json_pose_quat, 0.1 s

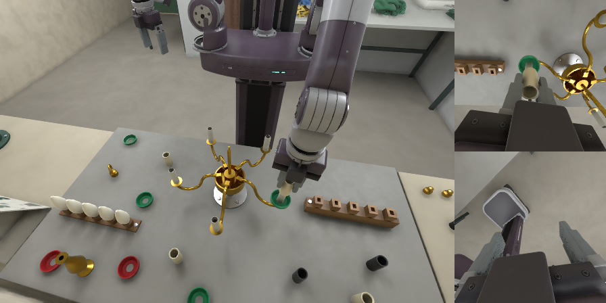R 68 -406 325, 0 1 -100, -46 -89 -1, 94. L 534 124 234, -2 -3 -100, -15 -99 3, 26. Base. Camera 825 47 670, -63 -15 -76, -21 98 -3
{"right": {"position": [0.068, -0.406, 0.325], "rotation": [0.004, -0.972, 0.236, 0.003], "gripper": 0.094}, "left": {"position": [0.534, 0.124, 0.234], "rotation": [0.015, 0.997, -0.075, -0.010], "gripper": 0.026}, "base": [0.000, 0.000, 0.000]}

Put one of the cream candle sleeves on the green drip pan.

{"right": {"position": [0.069, -0.406, 0.325]}, "left": {"position": [0.532, 0.125, 0.233], "rotation": [0.016, 0.997, -0.075, -0.008], "gripper": 0.000}}
